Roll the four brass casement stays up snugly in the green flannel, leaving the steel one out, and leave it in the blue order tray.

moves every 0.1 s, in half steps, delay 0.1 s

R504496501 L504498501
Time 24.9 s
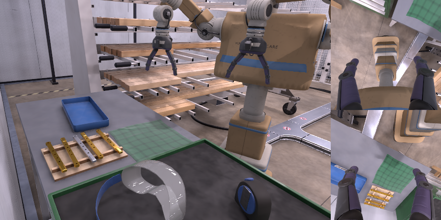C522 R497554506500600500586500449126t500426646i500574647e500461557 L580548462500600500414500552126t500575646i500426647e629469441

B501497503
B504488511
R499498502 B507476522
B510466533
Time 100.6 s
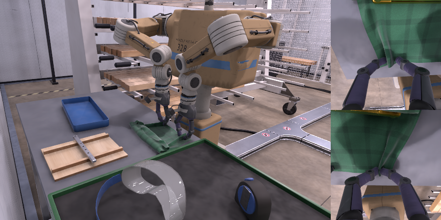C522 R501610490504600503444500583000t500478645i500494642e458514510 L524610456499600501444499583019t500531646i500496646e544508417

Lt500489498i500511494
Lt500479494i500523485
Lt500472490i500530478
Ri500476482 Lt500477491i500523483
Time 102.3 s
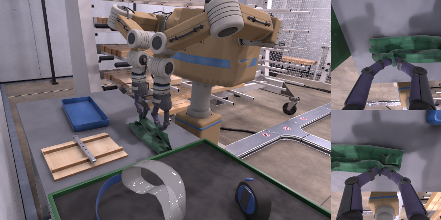C522 R477596473506600504445500583000t500478645i500494642e452501514 L499596439506600504444500583000t500523645i500508641e541497421

R459528474501500498500 L460528473501500498500
R469532481 L470532480
R477534487 L480532486
R487532494 L490532493
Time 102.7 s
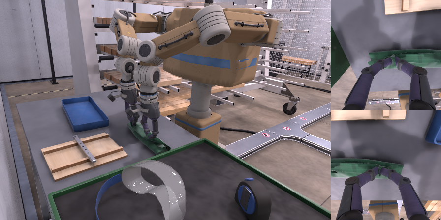C522 R468602468507600505445499583000t500478645i500494642e455506512 L491602434508600506444499583000t500523645i500508641e534503428

R496530499 L497530498
R501526503 L500526500e495534507
R502522504 L504520501
R502512504 L506512502
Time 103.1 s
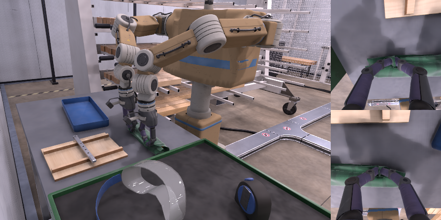C522 R467609467507600505445500583000t500478644i500494642e457511511 L490609433507600505444499583000t500523645i500508641e533509430

R502504504500500500500
R504502505
hold
hold
hold
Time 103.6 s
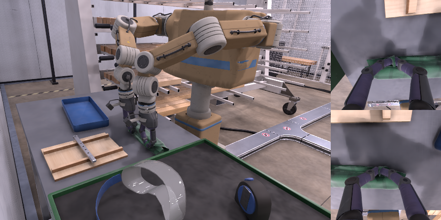C522 R467610467507600505445500583000t500478644i500494642e457512511 L490610433507600505444500583000t500523645i500508641e533511430

hold
hold
hold
hold
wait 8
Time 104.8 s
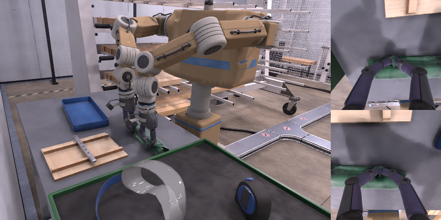C522 R467610467507600505445500583000t500478644i500494642e457512511 L490610433507600505444499583000t500523645i500508641e533511430

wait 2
Rt500517494i500484489 Lt500482494i500514490
Rt500507498i500507500 Lt500492498i500491501
Rt500498501i500528504 Lt500501501i500470505
Rt500495502i500532505 Lt500504501i500466505
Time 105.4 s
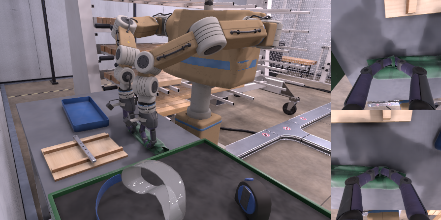C522 R467610467507600504445500583002t500478644i500497642e457512511 L490610433507600505444499583001t500522645i500504641e533511430

Rt500493502i500530504 Lt500507502i500469504
Ri500516501 Li500478501
Rt500496500i500505500 Lt500504501i500494500
Rt500496500i500501500 Lt500505500
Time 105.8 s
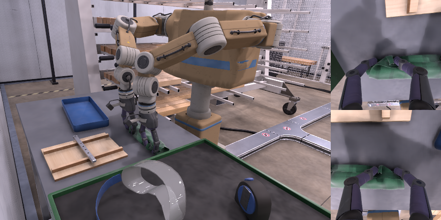C522 R467610467507600505445500583038t500473646i500528646e457512511 L490610432507600505444500583040t500526646i500469646e533511430

R491490496498500503500 L491490496498500503500t500502500i500499500
R479480488495500507500t500495500i500502500 L479480488495500507500t500497500i500502500
R479458488494502508500t500497500 L480460486494498508500t500496500
R488438492494506508500i500504500 L488438492494494508500t500501500i500501500
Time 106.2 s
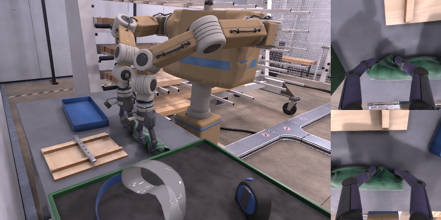C522 R464607465504600503445500583044t500468646i500528646e457511511 L487607431504600503444500583040t500527646i500470646e532510430

R501440498495524507500 L499440502495476507500t500506500i500498500
R512456504496546502500t500499500i500503500 L508456513499454504500t500505500
R518470505498558499500i500502500 L513470516503442502500t500505500i500496500
R520480506499560497500t500498500i500503500 L515480517504440501500
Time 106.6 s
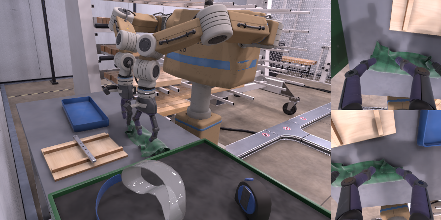C522 R465596464501600499472502596049t500467646i500532646e453504513 L487596432499600501422498563046t500532646i500469646e537502425

R523484506498564496500 L515484517504438501500t500503500i500497500
R523488506498564496500t500498500i500503500e495496504 L515488517503438499500t500503500i500497500
R522490508499562497500e497488501 L515490517504438498500
R522490508499560497500t500498500i500502500e499496502 L515490517506440499500t500503500i500497500e506500495
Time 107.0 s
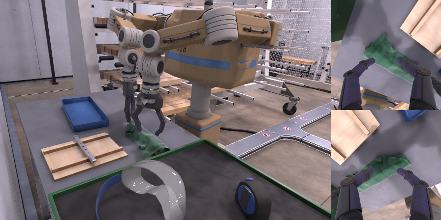C522 R469594465502600497514503599053t500465646i500534646e452504515 L489594435498600503404497526052t500535646i500466646e539503422

R522490508499562494500t500498500e495502504 L515492517506440499500e507494493
R522492508499562494500t500497500i500502500e498496503 L515492517506438499500t500502500i500497500e507496493
R522492508499562494500t500498500e502496501 L514490519506438499500e508496491
R523490506499562494500t500498500i500502500e496500502 L514490519506440499500t500502500
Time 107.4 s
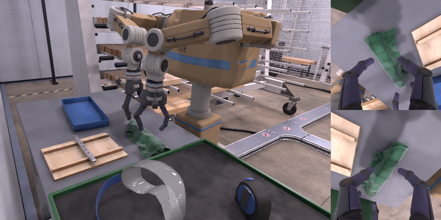C522 R473592466503600494557503582057t500463646i500536646e451503516 L491592438496600505402497480057t500537646i500463646e542502419

R518492505499554494500e499502502 L511492515505448496500t500501500e503498495
R515494506501542496500 L511494512505456496500e502496497
R509494504501526496500 L506494509503474499500e502496497
L504496505
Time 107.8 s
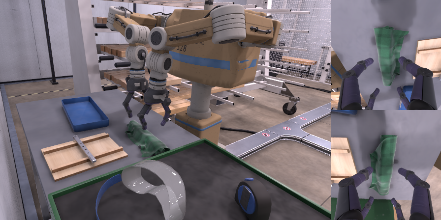C522 R477591467505600493583500555059t500461646i500537646e450502516 L493591441495600507416499445059t500538646i500463646e543501417

L503498502
hold
R501498503i500501500 L502498501500500500500t500501500i500499500
R501504503 L502504501505500503500
R501514503t500498500i500502500 L503514499514500507500t500502500i500498500
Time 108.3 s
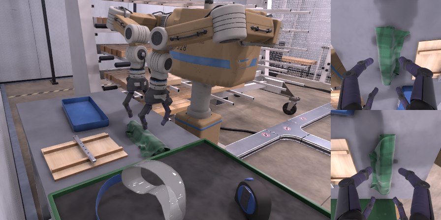C522 R477591467505600493584500555060t500461646i500538646e450502516 L493591441495600507416500445059t500538646i500462646e544501417

R502524501 L502524497521500512500
R501530498t500498500i500502500 L502532497526500518500t500502500i500498500
R500534500499502502500 L502536497528500519500
R502538501 L503538495528500519500
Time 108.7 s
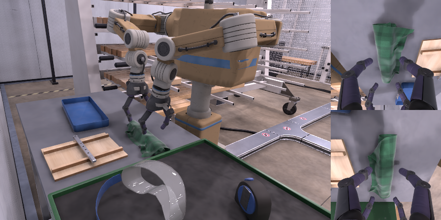C522 R477596467505600493584499555063t500460646i500539646e451506515 L493596441486597522416500445063t500540646i500461646e551508411

R501542503 L502542497523500516500
R501540503500500500500i500499500 L503542499515500510500i500500501
R501532503t500501500 L502532501507500505500t500496500i500506500
R499522504t500504500i500497500 L502522504t500498500i500502500
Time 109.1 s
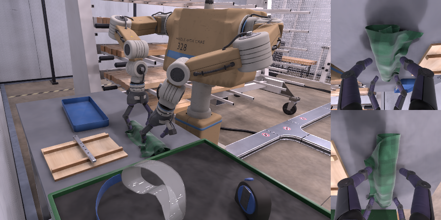C522 R477606466505600493584500554064t500459646i500540646e452513514 L493607440476589538416500446064t500541646i500460647e560519407

R501512506i500495500 L502512504t500496500i500506500
R504502505t500502500i500498500 L504502505i500502500
Rt500502500i500496500 Lt500495499i500507499
R504496505t500508499i500489499 L504496505t500488498i500516497
